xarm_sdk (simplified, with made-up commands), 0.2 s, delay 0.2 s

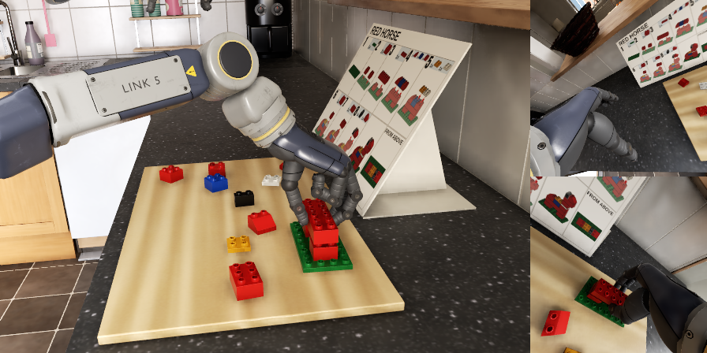R 574 -380 961, 2 0 -100, 96 -29 2, 26, tips 15 27 124, 23 68 125, 6 68 125, -10 42 56, -22 42 51. L 536 147 1218, 0 0 -100, -100 0 0, 96, tips 15 12 123, 21 -106 124, 4 -106 125, -13 -107 122, -28 -104 102. Base. Camera 286 -906 1253, 35 86 -36, 92 -39 -3
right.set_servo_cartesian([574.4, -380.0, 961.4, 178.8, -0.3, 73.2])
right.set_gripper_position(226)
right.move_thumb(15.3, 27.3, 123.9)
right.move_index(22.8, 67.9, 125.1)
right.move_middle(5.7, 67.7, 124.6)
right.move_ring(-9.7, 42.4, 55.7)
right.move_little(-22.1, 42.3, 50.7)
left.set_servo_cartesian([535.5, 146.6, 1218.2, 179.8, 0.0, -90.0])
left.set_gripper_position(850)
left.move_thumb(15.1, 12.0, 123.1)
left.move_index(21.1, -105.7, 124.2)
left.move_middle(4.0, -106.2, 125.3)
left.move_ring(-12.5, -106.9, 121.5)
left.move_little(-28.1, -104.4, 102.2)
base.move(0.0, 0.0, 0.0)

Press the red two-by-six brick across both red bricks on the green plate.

right.set_servo_cartesian([574.2, -380.2, 952.9, 178.8, -0.3, 73.2])
right.set_gripper_position(97)
right.move_thumb(17.3, 58.2, 111.9)
right.move_index(21.1, 50.2, 119.3)
right.move_middle(6.0, 52.3, 118.6)
right.move_ring(-10.7, 43.4, 55.7)
right.move_little(-21.8, 42.3, 50.7)
left.set_servo_cartesian([535.4, 147.0, 1218.3, 179.8, 0.1, -90.0])
base.move(-0.1, -0.1, 0.0)
